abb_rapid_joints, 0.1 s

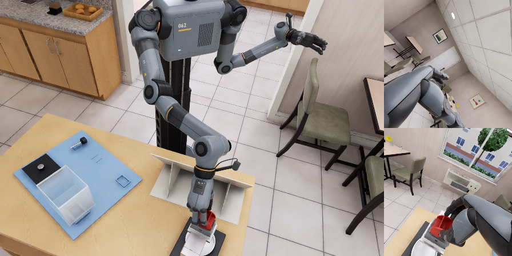R joints 53 16 -17 50 0 -73 74, 787 -264 317, 16 14 -98, 64 -77 -1, 34, tips 17 23 123, 26 73 124, 6 73 124, -14 43 56. L joints -4 -5 76 123 -89 72 -147, 342 485 541, 82 -56 13, -57 -82 1, 96, tips 17 13 122, 29 -106 123, 6 -107 125, -18 -107 121. Torso joints 940. Base. Camera 1077 -512 1105, -60 34 -73, 43 90 7
T_ROB_R: MoveAbsJ [52.5,16.3,-17.4,50.1,0.1,-72.7,74.2], vmax, fine, tool0;
T_ROB_R: g_MoveTo 33.7;
T_ROB_R: Set_thumb [16.9,22.8,123.3];
T_ROB_R: Set_index [25.9,73.0,124.3];
T_ROB_R: Set_middle [5.6,72.9,123.9];
T_ROB_R: Set_ring [-13.6,43.0,56.3];
T_ROB_L: MoveAbsJ [-4.3,-4.6,76.0,123.4,-89.4,72.4,-147.4], vmax, fine, tool0;
T_ROB_L: g_MoveTo 96.0;
T_ROB_L: Set_thumb [16.9,12.6,122.0];
T_ROB_L: Set_index [29.1,-106.0,123.5];
T_ROB_L: Set_middle [5.6,-106.9,124.6];
T_ROB_L: Set_ring [-18.0,-107.0,121.0];
Set_torso [940.3];
Set_base [0.0,0.0,0.0];

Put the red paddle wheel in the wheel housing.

T_ROB_R: MoveAbsJ [52.2,16.2,-17.5,49.7,-0.1,-72.2,74.4], vmax, fine, tool0;
T_ROB_R: g_MoveTo 18.7;
T_ROB_R: Set_thumb [21.4,56.9,111.2];
T_ROB_R: Set_index [24.0,54.5,119.3];
T_ROB_R: Set_middle [5.6,55.6,117.9];
T_ROB_R: Set_ring [-13.5,43.0,56.2];
